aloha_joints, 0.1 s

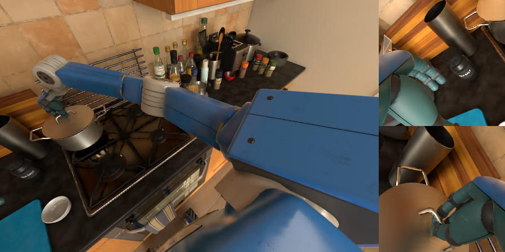R joints 75 14 -46 48 59 -62 3, 742 59 167, 0 0 -100, 79 61 0, 0, tips 15 45 123, 21 59 124, 4 48 125. L joints 79 85 -81 128 56 -70 86, 534 260 192, 0 0 -100, -97 -26 0, 72, tips 15 -3 125, 21 -91 125, 4 -90 125. Torso joints 720. Base. Camera 113 -49 590, 48 -42 -77, -66 -75 0
[1.372, 1.477, -1.412, 2.235, 0.974, -1.219, 1.494, 0.75, 0.015, -0.003, 0.125, 0.021, -0.091, 0.125, 0.004, -0.090, 0.125, 1.317, 0.251, -0.807, 0.829, 1.028, -1.074, 0.050, 0.00, 0.015, 0.045, 0.123, 0.021, 0.059, 0.124, 0.004, 0.048, 0.125, 0.720, 0.000, 0.000, 0.000]

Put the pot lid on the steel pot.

[1.372, 1.476, -1.412, 2.234, 0.973, -1.219, 1.494, 0.75, 0.015, -0.003, 0.125, 0.021, -0.091, 0.126, 0.004, -0.090, 0.125, 1.313, 0.250, -0.808, 0.826, 1.026, -1.068, 0.047, 0.00, 0.015, 0.051, 0.121, 0.021, 0.056, 0.123, 0.004, 0.044, 0.123, 0.720, 0.000, 0.000, 0.000]
